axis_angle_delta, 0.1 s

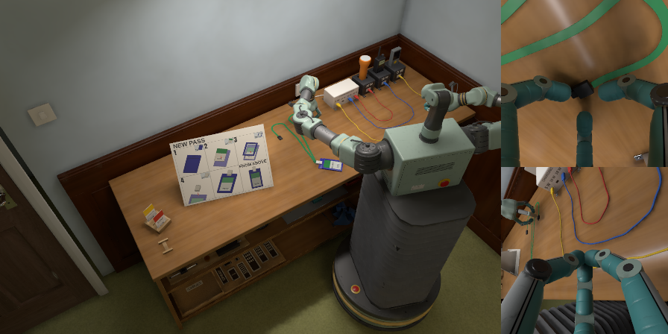R 457 -266 149, 52 66 -54, -33 -43 -84, 0, tips 0 -7 147, 7 4 147, -6 4 147. L 630 281 23, 0 0 -100, 94 33 0, 32, tips 0 24 132, 21 -12 132, -21 -12 132. Base. Camera -986 766 1569, 66 -7 -75, -17 -98 -7

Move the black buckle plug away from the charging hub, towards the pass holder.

right position: 0.0 0.0 0.0; thumb: 0.0 0.4 -0.2; index: -0.6 -0.3 -0.3; middle: 0.6 -0.4 -0.3
left position: 0.0 -0.2 -1.6; rotation: 0.15 0.00 -0.99 0.3; gripper: 3.2; thumb: 0.0 0.0 0.0; index: 0.0 0.0 0.0; middle: 0.1 0.0 0.0
base: 0.0 0.0 0.0
